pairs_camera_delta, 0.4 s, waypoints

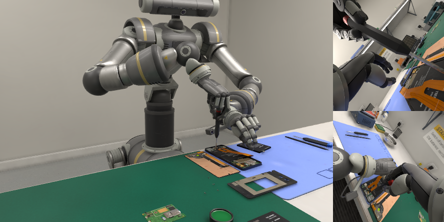R 150 14 760, 1 97 22, 83 12 -55, 3, tips 13 31 104, 20 46 105, 5 47 105, -9 36 47, -18 35 43. L 226 87 695, 30 73 -61, 14 60 79, 19, tips 13 -24 104, 20 -55 105, 6 -55 105, -8 -34 56, -18 -32 50. Camera 298, 0 -97 -23

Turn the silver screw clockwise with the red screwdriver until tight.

R: position x=-1 y=+1 z=+0 rotation rx=+0.0 ry=+15.0 rz=+3.4 grip=-3 thumb thumb_x=+3 thumb_y=+10 thumb_z=-3 index index_x=-2 index_y=-5 index_z=-1 middle middle_x=+0 middle_y=-5 middle_z=-2 ring ring_x=+0 ring_y=+0 ring_z=+0 little little_x=+0 little_y=+0 little_z=+0 | L: position x=+0 y=+0 z=+0 grip=+1 thumb thumb_x=+0 thumb_y=+1 thumb_z=+0 index index_x=+1 index_y=+0 index_z=+0 middle middle_x=+0 middle_y=+0 middle_z=+0 ring ring_x=+0 ring_y=+0 ring_z=+0 little little_x=+0 little_y=+0 little_z=+0
